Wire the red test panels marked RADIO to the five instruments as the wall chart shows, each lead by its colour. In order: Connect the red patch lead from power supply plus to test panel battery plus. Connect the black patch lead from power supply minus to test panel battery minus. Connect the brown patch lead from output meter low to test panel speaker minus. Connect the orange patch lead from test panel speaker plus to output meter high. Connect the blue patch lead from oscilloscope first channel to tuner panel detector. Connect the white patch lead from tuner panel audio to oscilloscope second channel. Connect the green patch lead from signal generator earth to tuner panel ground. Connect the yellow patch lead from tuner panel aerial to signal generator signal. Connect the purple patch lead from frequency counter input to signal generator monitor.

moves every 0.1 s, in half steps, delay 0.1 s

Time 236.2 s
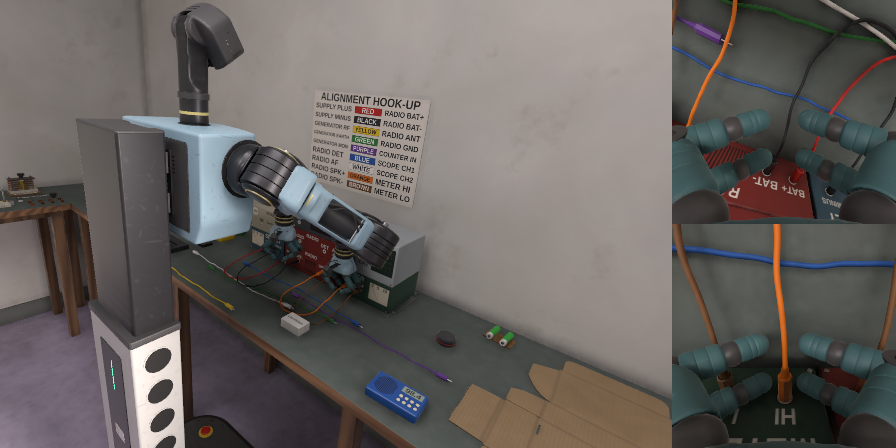C519 R523647516503600504420500560020t519482609i519518609m481518609r481482609e535572441 L470633534500600500402500521020t519518610i519482609m481483609r481517609e399563557

R493460480500510500500 L500500497500494500500
R492460470498518501500 L501500494500488500500
R492470463498530501500 L502502493500478500500e504500499
R494480459498538501500 L503502490500474500500
R496486458498544501500 L503502490500470500500
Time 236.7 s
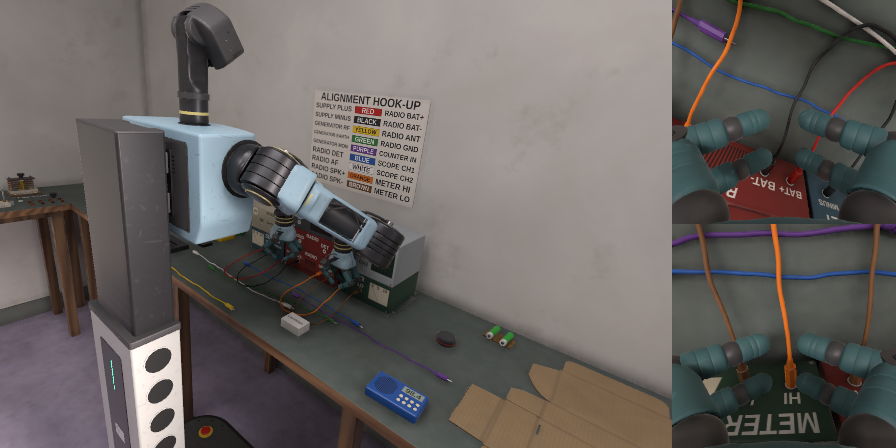C519 R522640511503600503428500569019t519482609i519517609m481518609r481482609e537570435 L471633533500600500401500514020t519518610i519482609m481483609r481517609e400563557

R496490455498546501500 L506502491500468500500
R498490454498548501500 L506502491500468500500
R498490454498548501500 L503502490500468500500
R496492455498548501500e507490467 L503502490502468499500
R496492455498546501500 L503502490502468499500
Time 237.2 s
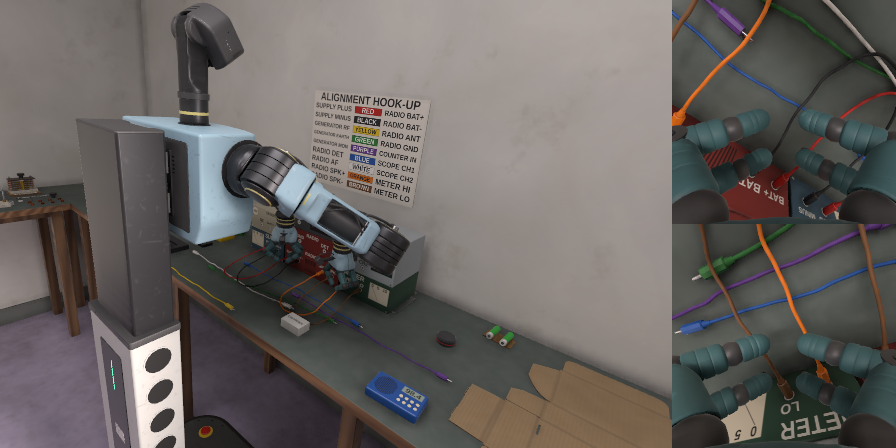C519 R521638502503600502455500589019t519482609i519517609m481518609r481482609e539569427 L472634531499600500400499491020t519518610i519482609m481483609r481517609e401565556

R497492457498546501500 L506502491502468499500
R497492457498546501500 L504502489500468500500
R501492462498546501500 L504502489499468498500
R506494465498546501500 L503500490499468498500
R511496471500548503500 L504500492500468500500
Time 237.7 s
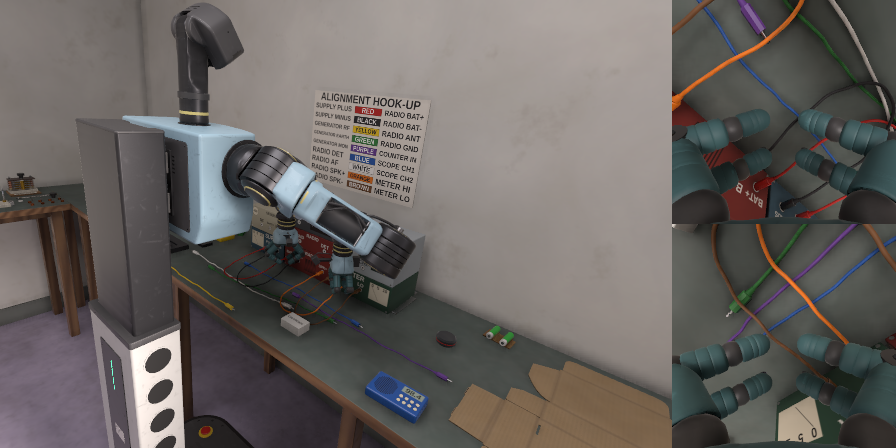C519 R521636493502600500488500599019t519482609i519517609m481518609r481482609e540567419 L473634529500600500405500468020t519518610i519482609m481483609r481517609e402567555

R513496477500548503500 L504498492500468500500
R515498481501548502500 L504498492500468500500
R518498484500546500500 L504498492502468499500
R518498484500546500500 L503498490502468499500
R518500484498546501500 L503498490500468500500e508502497
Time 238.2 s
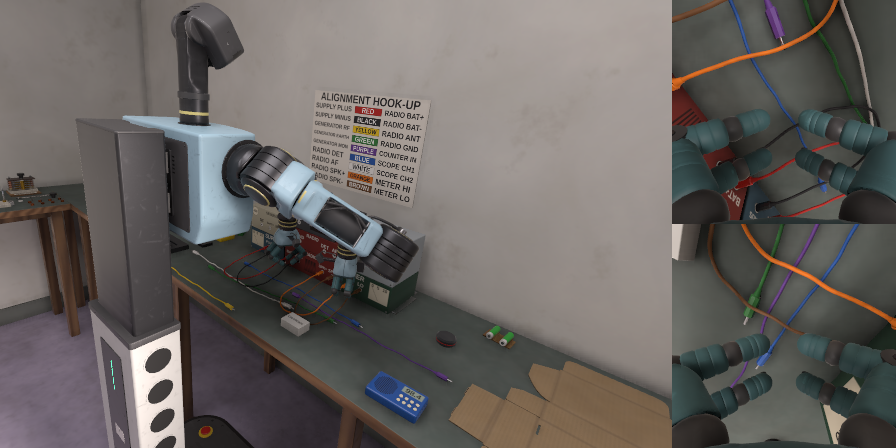C519 R525636489501600500522500597019t519482609i519517609m481518609r481482609e540566415 L475634528500600500416500446020t519518610i519482609m481483609r481517609e404569553

R518500484500546500500 L503496490500468500500
R519500485500546500500 L504498492500468500500
R518506484500546500500 L504500492500468500500
R516516485501544502500 L503504490499470498500
R515538486501538502500 L501514492499474498500
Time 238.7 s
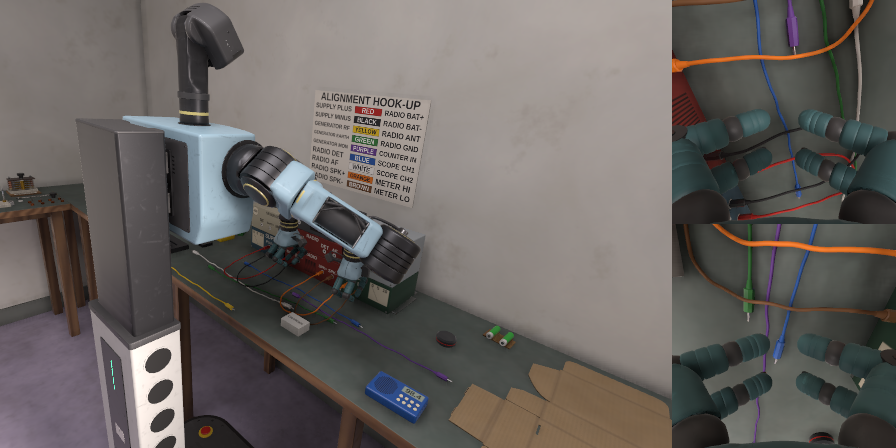C519 R529637485500600500556500583019t519482609i519517609m481518609r481482609e539566411 L476634526499600500432500427020t519518610i519482609m481483609r481517609e405570552

R510554490500528500500 L501522494502482499500
R505558494500518500500 L500524497502488499500
R500548497 L499520498
R499530498
L497504500
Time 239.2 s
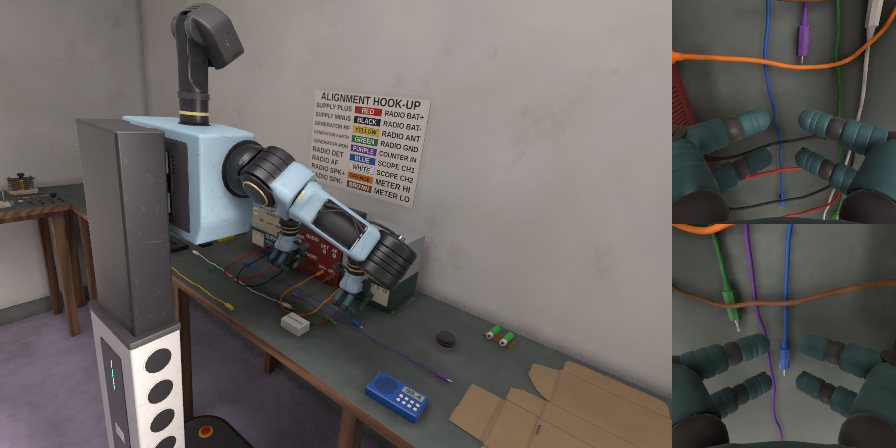C519 R531647484499600500567501574019t519483609i519517609m481518609r481482609e538569411 L476638525500600500439500421020t519518610i519482609m481483609r481517609e405572551

hold
hold
hold
R498512501500502497500t500501499i500498499m500498499r500502499
R500524503t500505497i500493496m500493496r500507496
